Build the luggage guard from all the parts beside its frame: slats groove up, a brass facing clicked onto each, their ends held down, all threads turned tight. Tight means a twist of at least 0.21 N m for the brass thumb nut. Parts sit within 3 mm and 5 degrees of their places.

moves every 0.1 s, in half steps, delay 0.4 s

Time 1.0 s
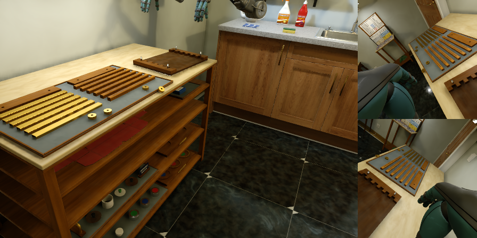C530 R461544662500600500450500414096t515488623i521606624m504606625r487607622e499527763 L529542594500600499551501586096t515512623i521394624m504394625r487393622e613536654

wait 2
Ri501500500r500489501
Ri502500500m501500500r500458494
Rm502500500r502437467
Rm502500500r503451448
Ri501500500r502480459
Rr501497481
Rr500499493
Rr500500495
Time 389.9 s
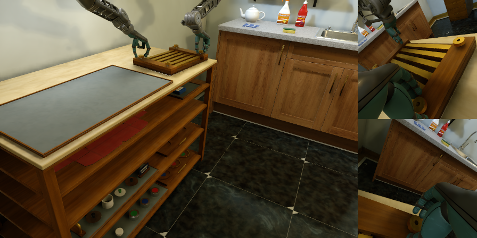C530 R538597643500600500575500566038t515520624i524573625m506573625r490540566e564512692 L448596605500600499411500455038t515480625i524427625m506426625r490460566e396506524

Ri500496500m500495500 Lt500495500i500504500m500505500
Rt500504500i500496500m500495500 Lt500495500i500504500m500505500
Ri500496500m500495500 Lt500496500i500504500m500505500
Rt500499500i500496500m500495500 Lt500500499i500504500m500505500
Ri500496500m500499500 Li500504500m500500499
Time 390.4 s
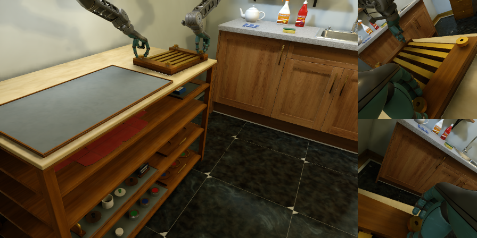C530 R538597643499600500574500567031t515524624i524570625m507570625r490540566e564512692 L448596605500600500412500453031t515476625i524430625m506430625r490460566e396506524

Ri500496500 Lt500496499i499500500m500502499
Rt500501500i500501500m500499499 Lt501489498i499501499m500504498r500500499
Rt500507499i500498499m500496498r500500499 Lt501485497i499504499m500507498r500500497
Rt501512498i499495499m500493498r500500497 Lt501489498i500504499m500506498
Rt501515496i499493498m499492497 Lr500500497
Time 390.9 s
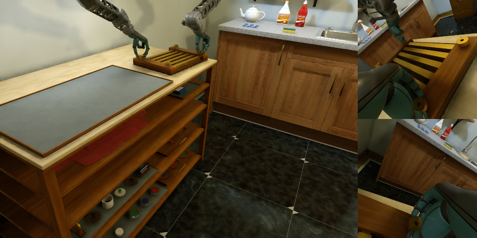C530 R538597643500600501574500567026t515524624i524564625m506564626r490540566e564512692 L449596606500600500412500453025t515475624i524435625m506434625r490460566e396506524

R500500500500508500500r500500497 L500500500500506500500r500500497
R500500500500542500500i499493498m499491497r500500497 L502500500500542500500
R500500500498580500500 L502502502500580500500r500500497
R500498502498602500500i499492498r500500497 L502502502500602498500
R500498500498606500500 L502500500500606498500t500488497i499504499r500499497
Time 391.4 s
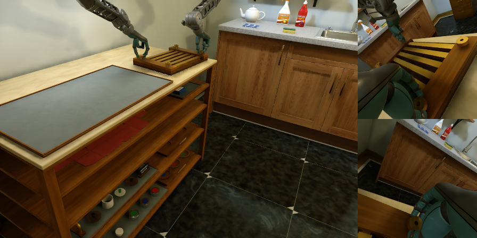C530 R538597643499600500574500567022t515527624i524564625m506563625r490540563e564512692 L448596606500600500411500454023t515472624i524434625m507434625r490460562e396506524

R500500500500606502500t502514497i499493498m500492497r500501497 L502500498500606500500t499486496i499505498m499506498
R500500500500606502500 L502500498500606500500t499485496i499506499r500499498
R500498500500606502500 L502500498498606500500r500499499
R500500502498604502500r500501498 L502500500498606500500r500499499
R502500502498604502500 L502500500498606500500
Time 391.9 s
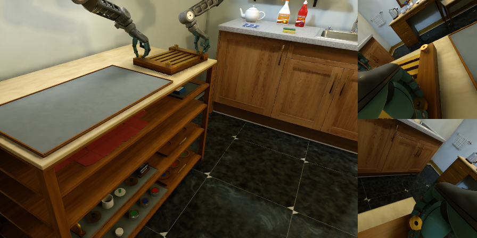C530 R538597643501600500600499498021t514527624i524564625m506563625r490540559e573511690 L449596606500600501404500526022t516472624i523434625m507435625r490459558e394512538

R502500502500606502500 L500500498500606500500
R502500502500606502500 L500500498500606500500
R502500502500604502500 L502500500500606500500e501492585
R503500504500604502500 L502500500500604502500e488468615
R503500504500598502500 L500500500500598502500e486450630
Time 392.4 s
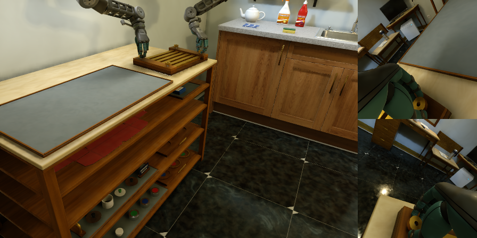C530 R538597643501600500557500418022t514527624i524563625m506563625r490542556e588502689 L449596606501600501465500594022t516472624i523435625m506435625r490458556e395519561

R505500503500564502500 L498500498498564500500e494462590
R505500503500526502500 L498500498498524500500
hold
hold
R502500502502496500500t503510497i499494498m500493497r500501500 L498500498500496500500t499489497i500504499m500504499r500499500
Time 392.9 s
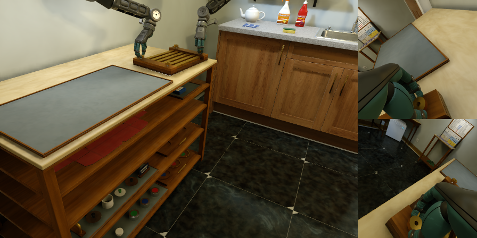C530 R538597643501600500472500404021t514527624i524564625m506563626r490542556e602489686 L449596606500600501552499585022t515472624i523435625m506435625r490458556e394514586

R504500501502490500500t501503499i500498499m500497499 L498500498500492500500t500496499i500501499m500501499r500499500
R502500502502472500500t500499500i500501500m500501500r500499500 L498500498500474500500t500501500i500499500m500499500r500501500
R502500502500450500500t500497500i500503500m500503500r500499500 L500500498500450500500t501503500i500496500m500497500r500501500
R502500500500422500500t500495500i500504500m500505500 L500500498500420500500t501504500i500494500m500495500
R502500498500400498500t500493500i500507500m500509499r500499504 L500500500500400500500t501506500i500493500m500493500r500501504
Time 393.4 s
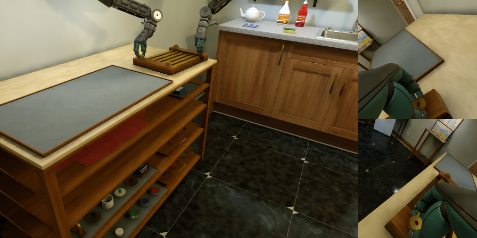C530 R538597643500600500468500405022t514527624i524565625m506564626r490543556e603487685 L449596606500600500555500584022t515473624i523435625m506436625r490457556e394512591

R500500498502388498500t501496500m500508499r500499507e436560516 L500500500498390500500t500504500r500501505
R498500498502386498500m500504499r500499508 L500500500500386500500t500502500m501497500r500501505
R500500500502386498500i499500500m501500500 L502502500500386500500r500501506
R500500498502386498500r500500503 L500500498500386500500
R500500498502386498500r500500502 L500500498500386500500
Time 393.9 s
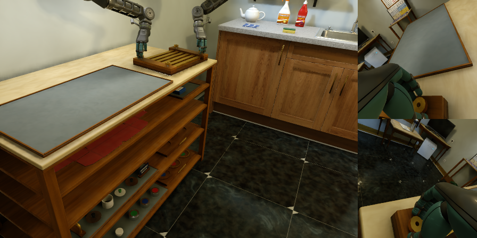C530 R538597643500600500528500404036t514521624i524572625m506572625r490541558e597494687 L449596606500600500497500600036t515479625i523428625m506429625r490459558e391513581

R498500498502386498500m500499500 L500500500500386500500r500500501
R500500498502386498500 L502500500502388500500r500500501e489466405
R500500500502386498500 L502500500502388500500
R500500500502388498500 L500500500502388500500
R498500500502394498500 L502500500502396500500
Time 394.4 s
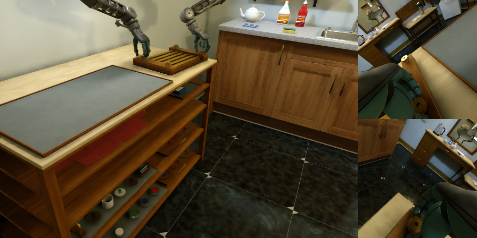C530 R538597643500600500596500472038t515520624i523573625m507574625r490540566e580507689 L449597606499600499413500550038t515480625i523427625m507427625r490460565e386510558

R500500500500430498500 L502498500502432500500
R500500500500472500500 L502496502502472498500
L501498504502494500500
R500500500500500500500
hold
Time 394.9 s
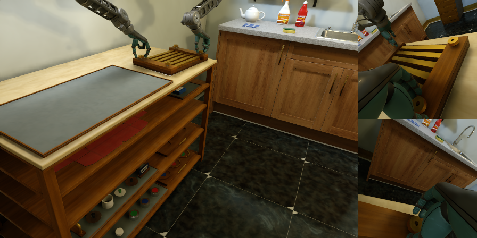C530 R538597643500600500577500563038t515520624i523573625m507573625r490540566e566512691 L449597605500600499409500459038t515480625i523427625m507427625r490460566e385502535

Rt500504500i500495500m500495500 Lt500494500i500504500m500505500
hold
Rt500504500i500495500m500495500 Lt500494500i500504500m500505500
Rt500503500i500495500m500495500 Lt500495500i500504500m500505500
Rt500503500i500495500m500495500 Lt500495500i500504500m500505500
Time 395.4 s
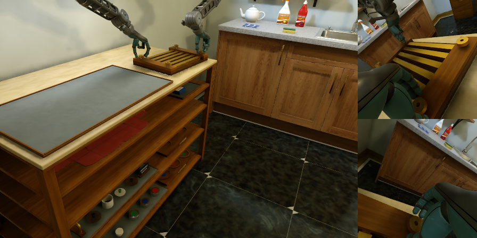C530 R538597643500600500574500567037t515521624i523573625m507573625r490540566e564512692 L449596606500600500412500453038t515480625i523427625m507427625r490460566e386501532

Rt500503500i500495500m500495500 Lt499500500i500504500m500505500
Rt500501500i500498500m500499500 Li500504500m500500499
Rt500506499i500497499m500497499r500500499 Lt500500499i500505500m500499499
Rt501512497i499494498m499495498r500500497 Li500505500
Rt501514496i499493497m499494497 Lt500493498i500501499m500504499
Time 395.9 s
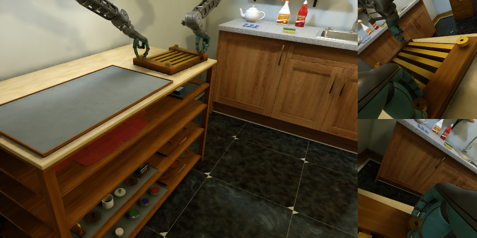C530 R538597643500600500574500567025t515525624i523565626m507565626r490540566e564512692 L449596606500600500411500453024t515474625i523435625m507435626r490460566e386501532

Ri499493498r500500497 Lt500488498i499503499m499506499r500500497
Rt501514497i499492498m500493498r500500497 Li499503498
R500500500500504500500i499491498 L500500500500504500500t500489498i499505499r500500497
R500500500500538500500r500500497e504498501 L500502502500538500500i499505498m500506498r500500497
R502500498500578502500e513492504 L500502502500576500500
R502500500500600502500r500501497 L498502502500600500500t501488497r500500497
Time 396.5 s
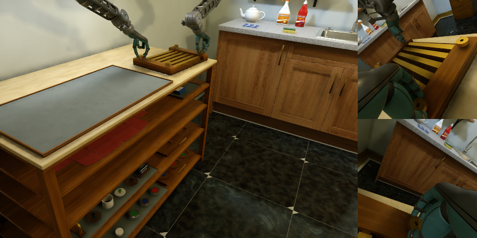C530 R538597643500600500574500567022t515527624i524564625m506564625r490540563e564512692 L449596606500600500411500453022t515473624i524436625m506435625r490460565e386501532

R502500500500604500500 L500502500500606500500t500487497i499506499m500507498r500499497
R502500500498604500500 L500500500500608498500t499485496i499507498
R500500498498606502500r500501498 L500500500500608498500r500499497
R502500500498606502500e569468489 L500502502500606500500t499486496m500507497r500499498
R502500500498604502500 L502500502500606500500
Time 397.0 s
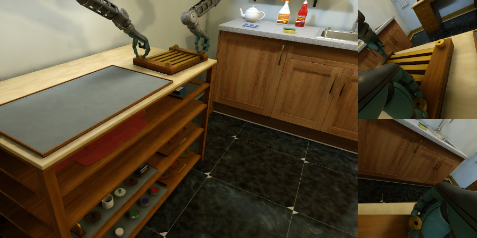C530 R538597643500600501596500528021t514527624i524564626m506564625r490541558e568511692 L449597605500600500400500496021t516472625i523436625m506435625r490460560e384504542

R502500500500604502500 L502500500498606500500
R500500500500604502500t503515496r500501500 L502500500498608500500t499486496r500499499
R502500502498604502500 L502500500500608500500
R502500502498604502500 L502500500500606500500e523502581
R502500502500604502500 L502500500500606502500
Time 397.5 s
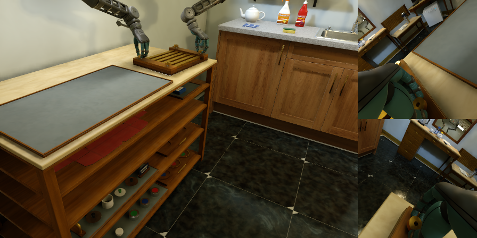C530 R538597643500600500579500439021t514527624i524564626m506563625r490542556e584504690 L449597606500600501438499579021t516472624i523437625m506436625r490458557e386511564

R503500504500600502500 L502498500500602502500
R503500504500566502500t505514496 L502498500498568500500
R503500504500526502500 L500500500498530500500
R502500502 Lt498485496
Rt504512497i497489497m500492497
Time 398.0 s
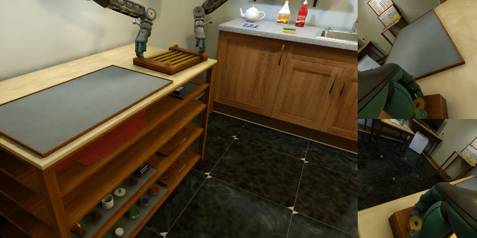C530 R538597643501600500497500400021t514527624i524564626m506563625r490543556e599491687 L449597606501600501528499596021t516472624i523437625m506436625r490457556e392512585

Rt503510497i498491497m500494497 L502498498t499488497i500504499m500506498
R504500501502496500500t501504499i499497499m500498499 L502498498500496500500t500495499i500502500m500502499
R504500501502492500500t500499500i501501500m500501500 L502500498500492500500t501501500i500499500m500499500
R504500499502474500500t500497500i501503500m500503500 L502500498500476500500t501503500i500497500m500497500
R502500500500452500500t500495500i500504500m500504500 L502500500500456500500t500504500i500495500m500495500
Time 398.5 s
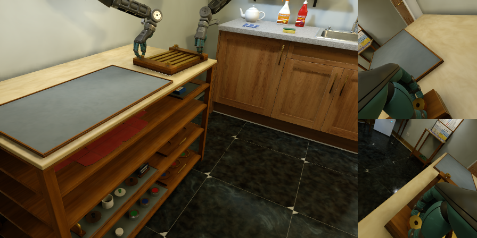C530 R538597643500600499467499406021t515528624i524565626m506564626r490543556e603486686 L449597606500600500556500583021t515472624i523437625m506436625r490457556e394512591

R502502498500424500500t500492500i499508499m500508499r500498504 L500500500500426500500t500506500i500491500m500493500r500502504
R500500498500402498500t500495500i499506499m501508499r500497506 L500500500500402500500t500504500r500503506
R497500496502388498500i499502500m501504500r500497507 L498500498500390500500r500502507
R497500496502384498500m501500500r500499506 L500502498500388500500r500500506
R500502498502384498500i500499500m500498500e427554513 L502502500500388500500r500500504
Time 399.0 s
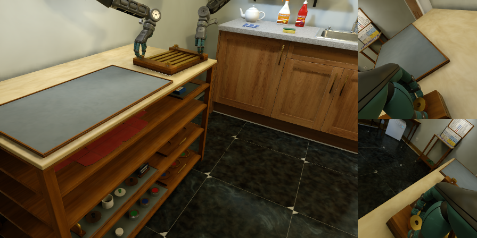C530 R538597643500600500483500401028t515525624i525569626m506568626r490543556e601488686 L449596605500600500541500591028t516476625i524434625m506432625r490457556e393512588

R500500500502386498500 L502500500500386500500
R498500500502386498500r500500501 L500500500500386500500r500500501
R500500498502386498500 L500500498500386500500
R500500500502384498500 L500500500502388500500
R500500500502384498500 L500500502502388500500
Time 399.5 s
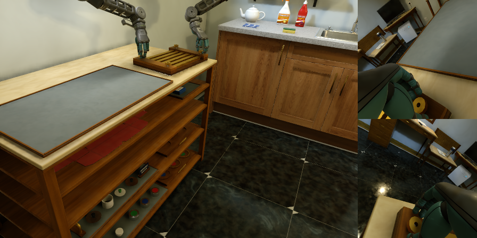C530 R539597643500600500570500428039t515520624i524573626m507574625r490540565e587503689 L449597605500600500451500587038t515480625i524427625m506427625r490460565e388512569

R498500500502388498500 L502500500502390500500
R500500500502392498500 L502500500502394500500
R500500500502426498500 L504498499502426500500
R500500500502468500500 L504498501502468500500
R500500502500494500500
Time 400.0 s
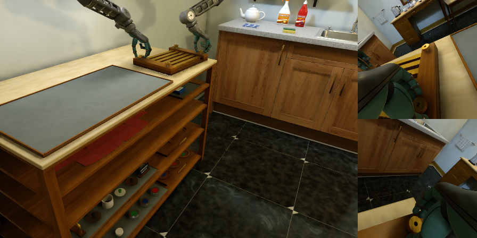C530 R538597643500600500598500521038t515520624i524573625m506573625r490540566e571511690 L449597606500600499400500504038t516480625i524427625m506427625r490460566e385505544

hold
hold
Rt500503500i500497500m500497500 Lt499495499i500503500m500503500
Rt500504500i500495500m500495500 Lt499494499i500504500m500505500
Rm500495500 Lt500495500i500504500
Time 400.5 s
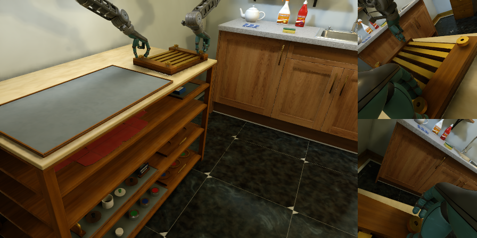C530 R538597643500600500574500568038t515520624i524573625m506573625r490540566e563512692 L449597606500600500412500453038t516480625i524427625m506427625r490460566e387501532

Rt500503500i500495500m500495500 Lt500497500i500504500m500505500
Rt500503500i500495500m500495500 Lt500497500i500504500m500505500
Rt500503500i500495500m500495500 Lt500501500i500504500m500505500
Rt500500501i500495500m500495500 Li500504500m500499500
Rt500502500i500499500m500499500 Li500504500
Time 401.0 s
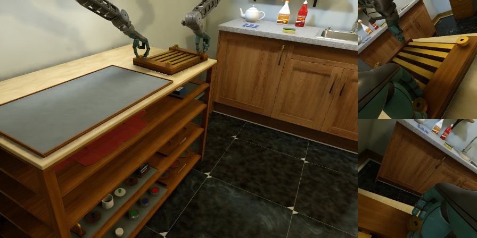C530 R538597643500600500574500567030t515524624i524569625m506568625r490540566e563512692 L449597606500600500411500453028t515475624i524431625m506432625r490460566e387501532

Rt501508498i499498499m500498498r500501499 Li500504500m500499500
Rt501514496i499495498m500496497r500500497 Lt500496499i500501499m500503499
Rt501514496i499494498m499494497r500500497 Lt501493499i499502499m500505499r500500498
Rt501514497i499492498m499492498r500500497 Lr500500497
R500500500500502500500t501513497r500500497 L498500500500502500500t501493499i499503499m500504499r500500497
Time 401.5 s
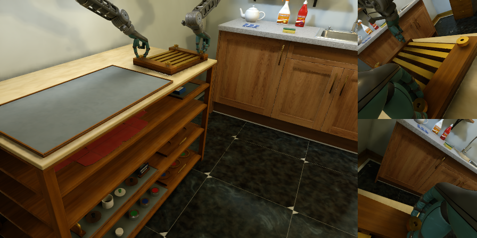C530 R539597643500600500574500567025t515525625i524564626m506564626r490540566e563512692 L449597606500600500411500454026t515476624i524436625m506433625r490460566e387501532

R500500500500534500500m500493498r500500497 L498500500500532500500t501492498i499504499m500505498r500500497
R500500498500576502500i499493498r500501497 L498500498500574500500r500500497
R500500498500600502500 L498500500500600498500t500492498i500505499m500506498r500500497
R500500500498606502500r500501497 L500500500500606498500t498491498m500506498r500499497
R500500500498606502500 L500500500500606500500t498489497i499506498m500507497r500499497
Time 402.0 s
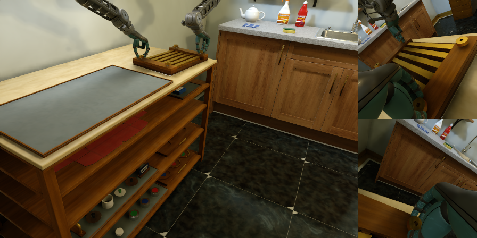C530 R538597643500600500575500566022t515527624i524564625m506564625r490540561e563512692 L449597606500600500410500456023t515473624i523436625m506435625r490460563e387501532

R500500500498604502500 L500500500500606500500e505526596
R500500500498604500500r500501499 L500498500500606500500r500499498
R500500502498604500500 L498498502500606500500t498488497
R502500502500606502500 L500498502498606500500i500505499r500499499
R502500502500606502500 L500498502498606500500
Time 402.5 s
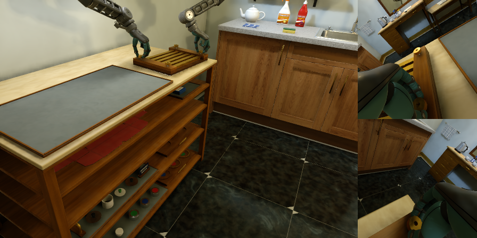C530 R538597643500600501598500483022t515527624i524564625m506564625r490542557e575510690 L449597605500600501408500540021t516473624i523437625m506435625r490459558e385507550

R502500502500604502500 L500498502500606500500
R502500502500604502500 L500498502500606500500
R503500504501604504500 L502498502500608502500
R503500504501602504500 L502498500500604502500
R503498504500570502500 L502498500500572500500
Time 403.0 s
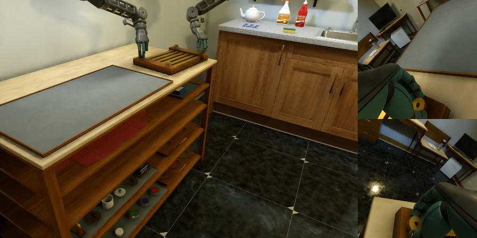C530 R538597643501600500543500410022t514527624i524563625m506564625r490543556e590500688 L449597605501600500479500598021t516473624i524437625m506435625r490457556e389512573

R505500503500530502500 L502498500500532500500
Rt504512497m500491497r500501500
hold
Rt503510497i498493498m500493497 Lt499489497i499503499m500505498
R504500501t501504499i499497499m500497499 L502498500500498500500t499496499i500501499m500502499
